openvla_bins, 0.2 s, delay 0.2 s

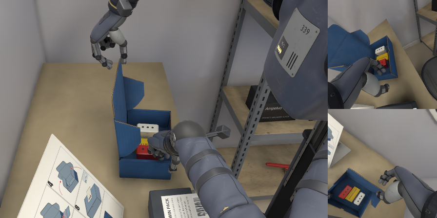R -128 -127 798, 23 71 66, -97 19 13, 22, tips 15 28 124, 24 65 125, 7 66 125, -10 40 66, -21 39 60. L 11 145 819, -8 78 62, 35 61 -71, 35, tips 15 -22 124, 24 -72 125, 6 -72 125, -10 -40 66, -21 -39 59. Base. Camera 723, 8 -78 -63

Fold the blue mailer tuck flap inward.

128 139 137 128 129 129 55 128 130 128 129 126 128 128 126 129 128 128 128 128 128 128 126 133 133 128 129 129 93 128 128 128 128 128 128 128 128 128 128 128 128 128 128 128 128 128 128
